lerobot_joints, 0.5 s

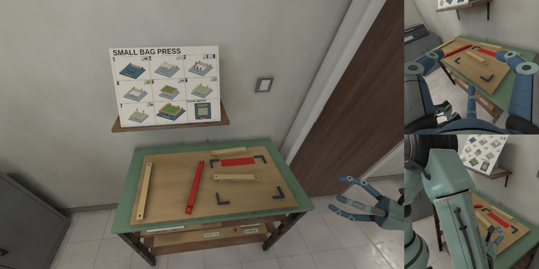R joints 79 38 113 59 99 -30, 241 -284 254, 71 67 -20, 43 -65 -63, 104, tips 0 -63 147, 50 29 147, -50 29 147. Torso joints 282. Base. Camera 55 198 741, 74 -11 -66, -15 -99 0
{"j1.pos": 79.0, "j2.pos": 37.9, "j3.pos": 113.1, "j4.pos": 59.1, "j5.pos": 99.0, "j6.pos": -30.4, "grip.pos": 73, "thumb_x.pos": 0.0, "thumb_y.pos": -63.5, "thumb_z.pos": 146.8, "index_x.pos": 50.4, "index_y.pos": 28.9, "index_z.pos": 146.9, "middle_x.pos": -50.4, "middle_y.pos": 28.9, "middle_z.pos": 146.9, "t1.pos": 282.2, "forward.pos": 0.0, "left.pos": 0.0, "turn_left.pos": 0.0}

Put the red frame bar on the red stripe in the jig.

{"j1.pos": 69.3, "j2.pos": 36.0, "j3.pos": 112.2, "j4.pos": 51.7, "j5.pos": 92.8, "j6.pos": -12.6, "grip.pos": 47, "thumb_x.pos": 0.0, "thumb_y.pos": -48.0, "thumb_z.pos": 146.8, "index_x.pos": 31.6, "index_y.pos": 18.1, "index_z.pos": 146.9, "middle_x.pos": -31.6, "middle_y.pos": 18.1, "middle_z.pos": 146.9, "t1.pos": 282.2, "forward.pos": -0.3, "left.pos": 0.0, "turn_left.pos": 0.0}
